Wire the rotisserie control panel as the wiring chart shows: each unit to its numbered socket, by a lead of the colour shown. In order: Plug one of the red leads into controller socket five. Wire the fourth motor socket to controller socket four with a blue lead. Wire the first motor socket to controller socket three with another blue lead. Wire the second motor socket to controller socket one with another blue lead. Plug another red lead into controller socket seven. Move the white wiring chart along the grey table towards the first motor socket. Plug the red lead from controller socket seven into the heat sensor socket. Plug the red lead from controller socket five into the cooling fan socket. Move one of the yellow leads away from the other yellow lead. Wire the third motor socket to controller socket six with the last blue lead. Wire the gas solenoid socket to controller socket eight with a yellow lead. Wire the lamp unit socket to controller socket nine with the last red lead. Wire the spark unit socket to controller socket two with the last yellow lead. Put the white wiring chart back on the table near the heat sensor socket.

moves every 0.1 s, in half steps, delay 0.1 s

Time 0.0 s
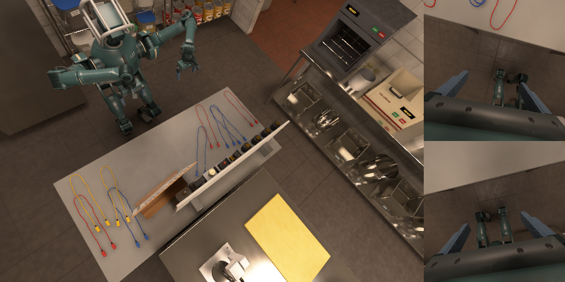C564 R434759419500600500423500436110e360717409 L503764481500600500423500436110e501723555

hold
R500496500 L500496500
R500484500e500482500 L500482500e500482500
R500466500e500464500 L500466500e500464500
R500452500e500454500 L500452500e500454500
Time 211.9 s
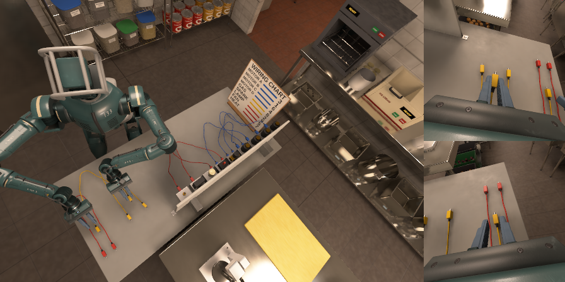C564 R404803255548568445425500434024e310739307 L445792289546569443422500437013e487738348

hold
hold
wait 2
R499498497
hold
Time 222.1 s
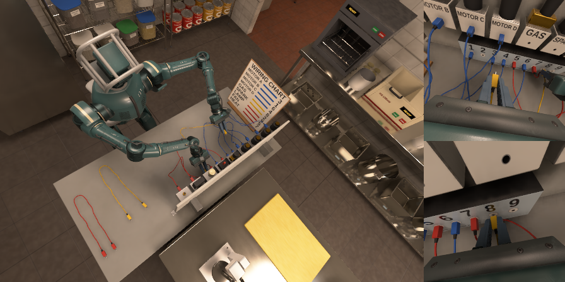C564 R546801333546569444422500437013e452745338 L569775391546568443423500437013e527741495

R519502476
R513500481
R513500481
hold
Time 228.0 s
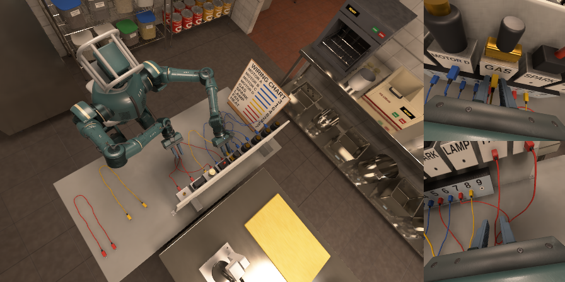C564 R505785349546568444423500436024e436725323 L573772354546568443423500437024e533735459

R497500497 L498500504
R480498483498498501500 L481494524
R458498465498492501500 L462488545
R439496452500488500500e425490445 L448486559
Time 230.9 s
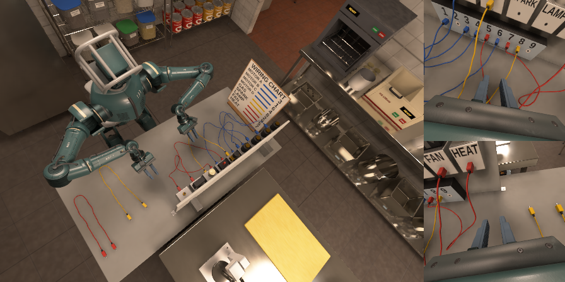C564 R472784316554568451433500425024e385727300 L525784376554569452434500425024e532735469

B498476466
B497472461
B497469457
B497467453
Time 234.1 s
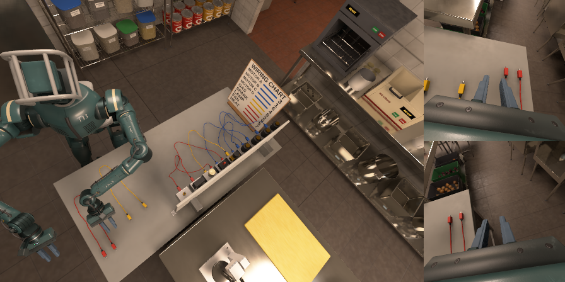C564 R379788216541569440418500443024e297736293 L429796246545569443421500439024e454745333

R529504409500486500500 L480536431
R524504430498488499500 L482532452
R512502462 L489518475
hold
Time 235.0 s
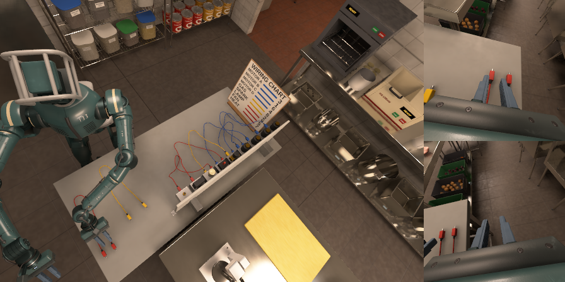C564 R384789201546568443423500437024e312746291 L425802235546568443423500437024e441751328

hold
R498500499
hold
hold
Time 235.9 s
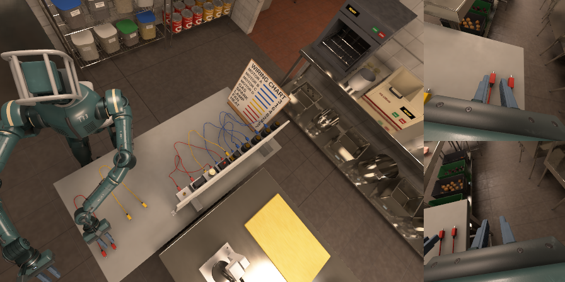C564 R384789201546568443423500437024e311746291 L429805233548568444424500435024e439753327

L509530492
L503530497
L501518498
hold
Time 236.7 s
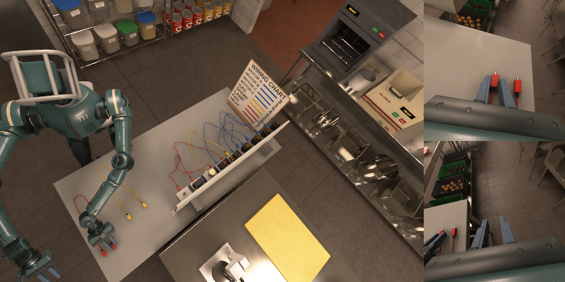C564 R384789201546568443423500437024e311746291 L431813231548568445425500434015e436758327

hold
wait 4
L498498499
hold
hold
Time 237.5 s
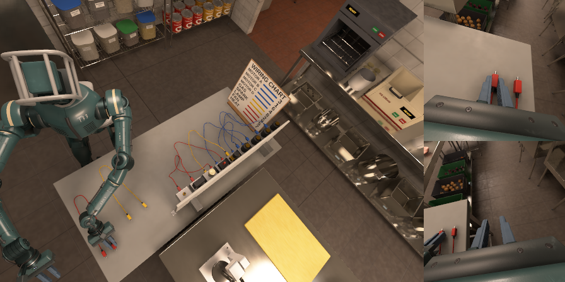C564 R384789201546568443423500437024e311746291 L431813230548568445425500434013e436758327

hold
L496476505
R503502503 L494452511
R521508519 L502442521
R542514539e504484501 L517448533
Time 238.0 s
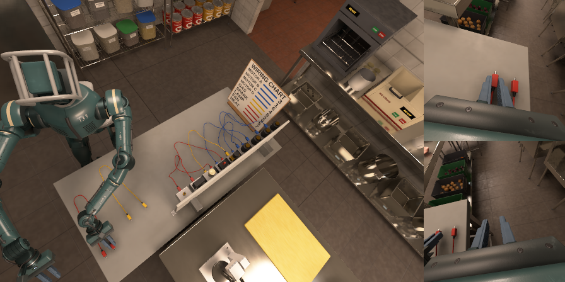C564 R384789201546568443423500437024e311746291 L430806232548568445425500434013e440753328

R560518557e508478502 L539458548
R567520565501498498500e516478503 L558470561500502500500e593462536
R571524569 L569478568e597468550
R574524565 L571480569502502501500e590474554
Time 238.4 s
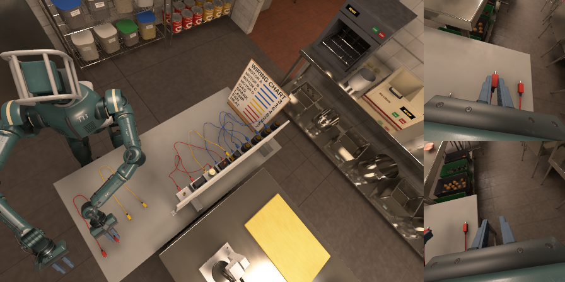C564 R395793212547568443423500436024e313742291 L437799241548568444424500435013e453747333

R575532562 L571480569e581474557
R574536551 L569480566502502501500
R562536535 L558482556
R546534519 L543488543
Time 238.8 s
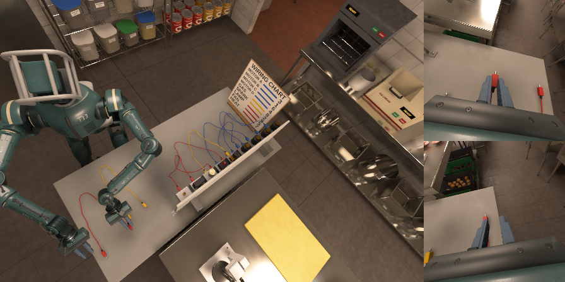C564 R412800225547568444423500436024e325742292 L454794257546568444423500436013e474741348

R525522506 L524494522501500498500
L510498507
hold
R500498500
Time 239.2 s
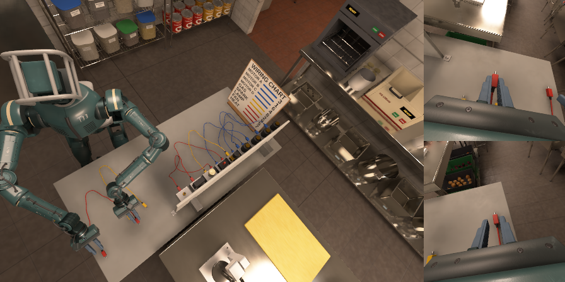C564 R417804227547568444423500436024e328744293 L458793261547568444423500437013e477741351

R503502499
R510520488
R517538478502500501500
R517542480
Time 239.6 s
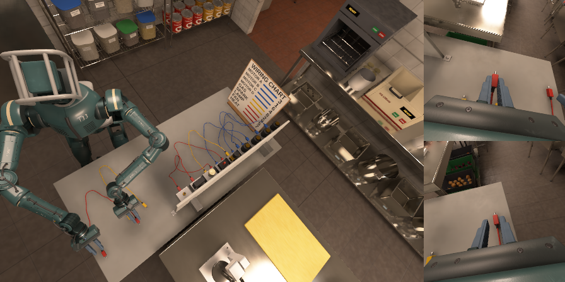C564 R418805226547568444423500436024e330746293 L458792262547568444423500436013e477741351

R511534487
R504530493
R504528495
R503518499
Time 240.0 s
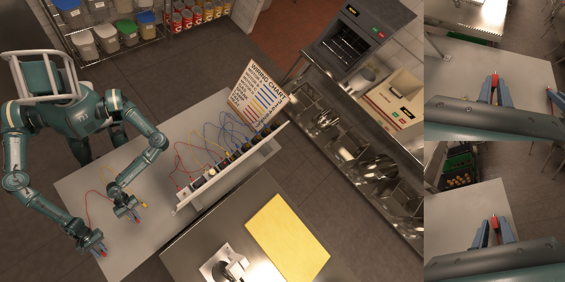C564 R421813223547569444423501436024e335754294 L458793262547568444423500436013e477741351

R501506498
hold
R500502500500500500476
hold
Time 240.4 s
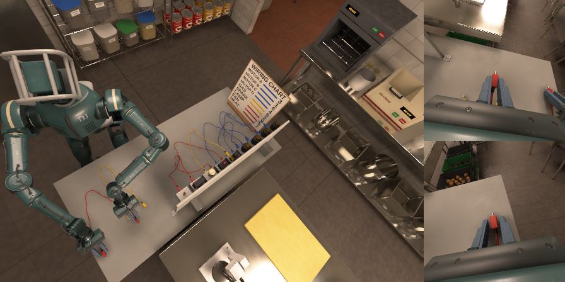C564 R421815222547568444423501436024e336756295 L458793262547568444423500436013e477741351

hold
hold
hold
hold
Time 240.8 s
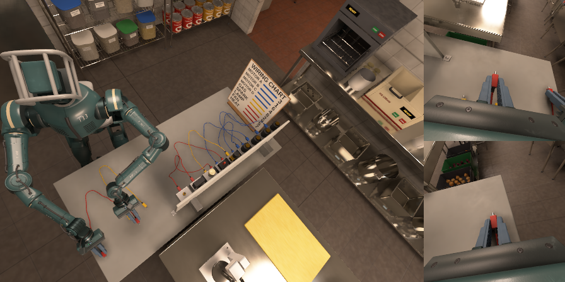C564 R421815222547568444423500436013e336755295 L458793262547568444423500436013e477741351

R498476508 L487490521500508500500
R491450514e475452492 L472478543500514500500e514496517
R476434522500502500500 L461466563500520500500e527478540
R462440534500506500500 L454466571499522502500e529472547
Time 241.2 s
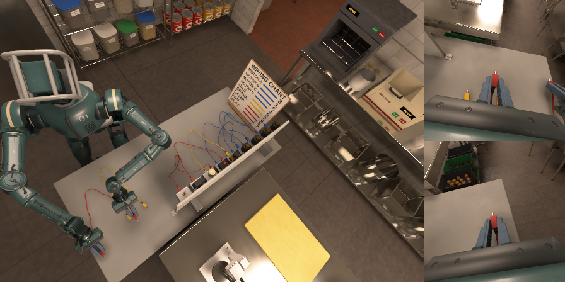C564 R420808224547568444423500436013e334751294 L454789267543568441419501442013e480740354

R443452547500510500500 L453464575499524502500
R429458557500512500500 L453464575502524501500
R422462561502514501500 L451464575502524501500
R419462563502516501500e422450509 L452466573500522500500e517482539
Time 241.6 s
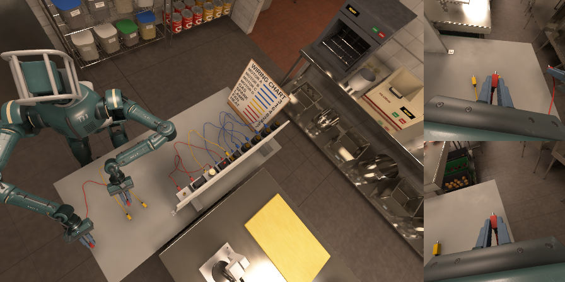C564 R407798235543568440418500442013e319737292 L444782284531568434410500457013e486735364

R419464563500516500500e426454514 L461472563500520500500e512482533
R421464563500514500500 L470478547500516500500
R422464561501514503500 L484488524
R420464561501516503500
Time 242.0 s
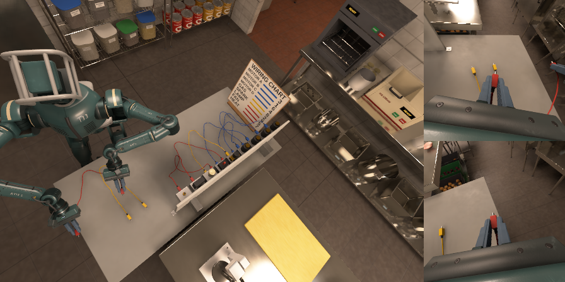C564 R390790248536568436413500451013e302728295 L436776296522568430405500470013e489732372

R420464561500516500500e435468527 L500500500
R421462563500516500500
R419462563500516500500
R422466559499514502500
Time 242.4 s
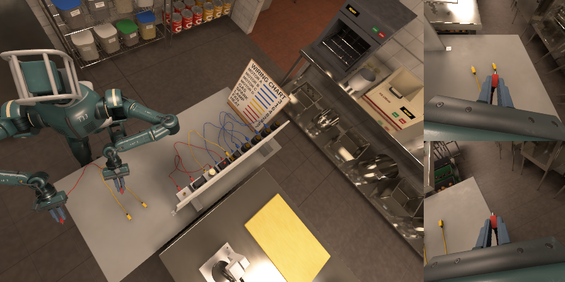C564 R371781263528568432407500463013e284721302 L436776296522568430405500470013e489732372

R434470550501512503500e447484534
R449476541502510501500e464488528
R472486523500508500500e478492516 L500500500
R489496507
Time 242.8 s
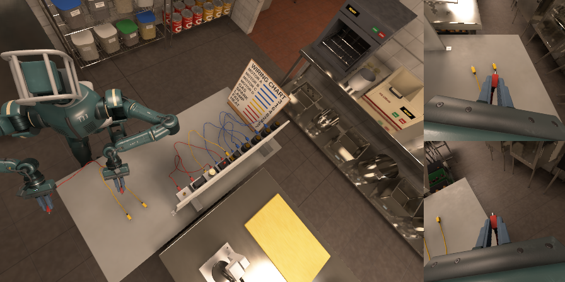C564 R361777272523568431405500469013e276719307 L436776296522568430405500470013e489732372

hold
hold
hold
hold
B500502502
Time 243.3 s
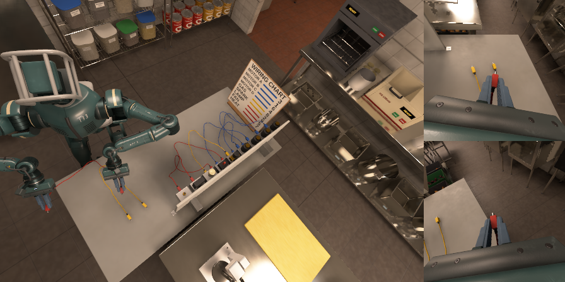C564 R360776272522568430405500470013e276718308 L436776296522568430405500470013e489732372

B500507506
B499513510
B499518514
B499522518
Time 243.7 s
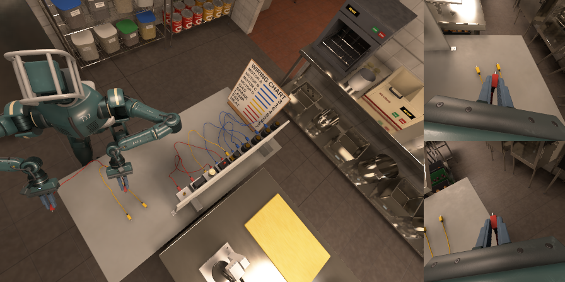C564 R366776273524568431405500468013e279718307 L442776299524568431405500468013e492732375

B498525522
B498528525
B498531527
B498534528
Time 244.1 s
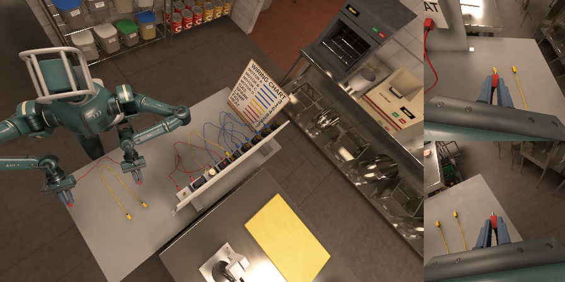C564 R385776278528568432408500462013e295718306 L458776308528568432408500461013e503732387

B497536530
B497538532
B497538532
B497538532
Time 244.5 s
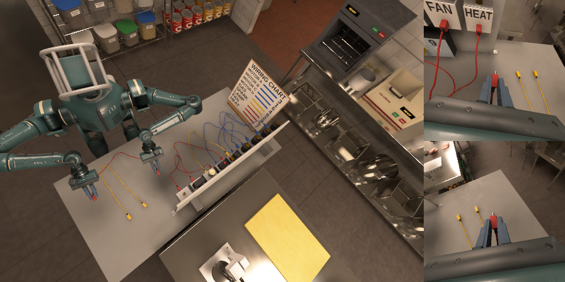C564 R410776287534568435412500453013e317718307 L481776324534568435412500453013e517732405

B497537532
B498536531
B498534529
B498532527
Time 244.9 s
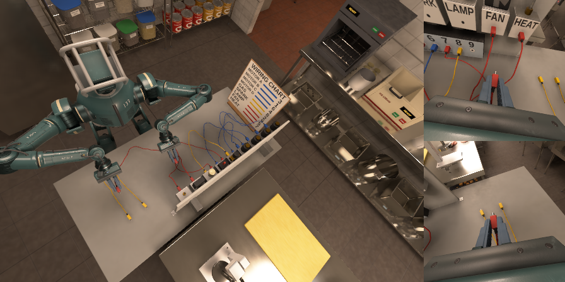C564 R435776298540568439416500445013e341718309 L502776341540568439416500445013e530732426

B498529525
B498526522
B499522518
B499518515
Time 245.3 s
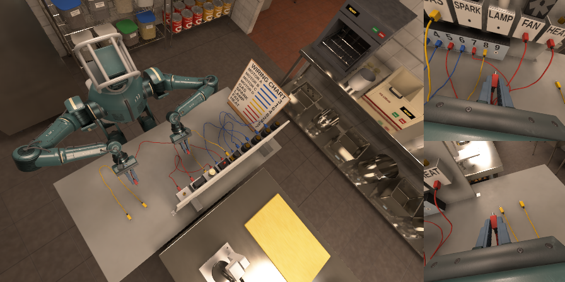C564 R453776308544568442420500440013e359718312 L516776356544568442420500439013e540732443

R498500499 B499513511
B500508507
hold
hold
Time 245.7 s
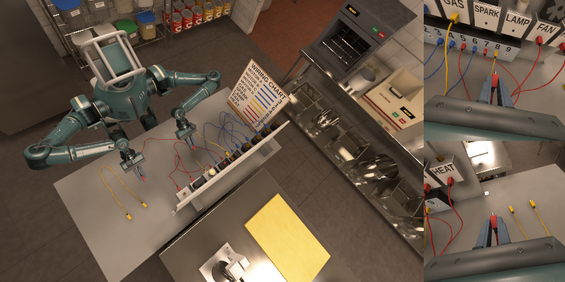C564 R460776312546568443422500437013e368718315 L522776362546568443422500437013e543732452

hold
hold
hold
R526506521 L526500513
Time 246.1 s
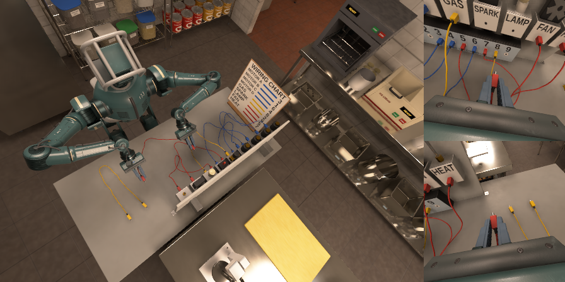C564 R460776312546568443422500437013e368718314 L522776362546568443422500437013e544732452

R553512543 L551498529
R573514562e612480508 L574498542
R580516567e620482517 L582498545
R583518569e622492524 L583496547
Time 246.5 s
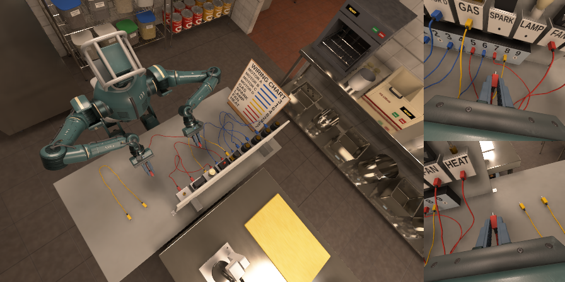C564 R471779321546568443422500437013e383716315 L534776368546568443422499437013e544736463

R583520569e617500530 L585496548
R583518569e612508536 L585496548
R584516571e604510543 L583496547501498498500
R584518568502498501500e598516548 L571498539
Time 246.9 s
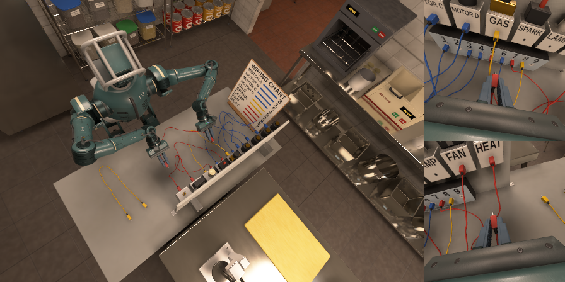C564 R489783336546568442422499437013e408715321 L552775378546568443422499437013e541742481

R585520566e591520553 L553498530
R589526552e584528552 L529500515
R593534531e573538546 L511500506
R591542496e555546531
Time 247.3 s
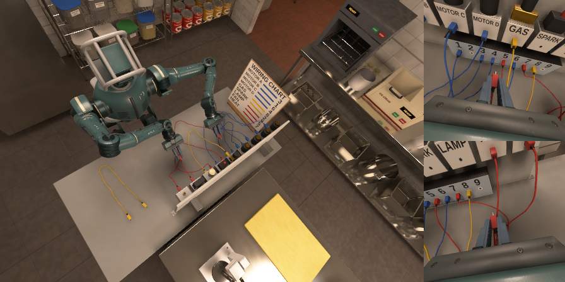C564 R508788348545569443422499437013e428720333 L561775383546568443423500437013e538745489

R584548463e539550519
R576550441
R568548432
R556542437
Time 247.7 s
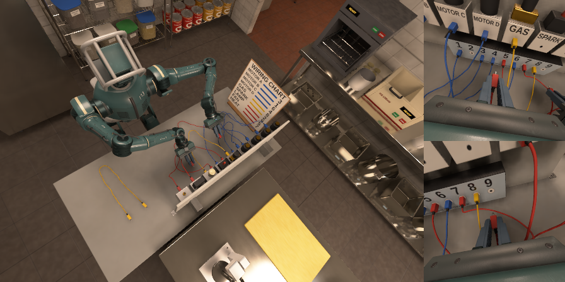C564 R527799339545569443422499437013e440734338 L561775383546568443423500437013e538745489

R543534447
R525518469
hold
hold
